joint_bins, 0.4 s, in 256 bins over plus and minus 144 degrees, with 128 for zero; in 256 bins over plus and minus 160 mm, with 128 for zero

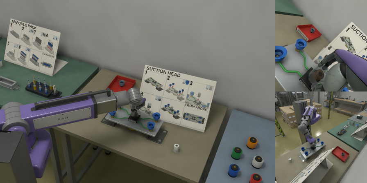R joints 64 89 79 32 -70 -63, 402 -503 129, -1 1 -100, 99 -13 -1, 47, tips 15 16 122, 24 78 123, 6 79 123, -9 32 78, -18 32 70. Torso joints 694. Camera -946 -579 1392, 77 4 -64, 7 -100 3

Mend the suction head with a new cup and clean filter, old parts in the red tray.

121 128 91 99 141 183 130 128 128 128 128 128 128 128 128 128 128 128 128 128 128 128 128
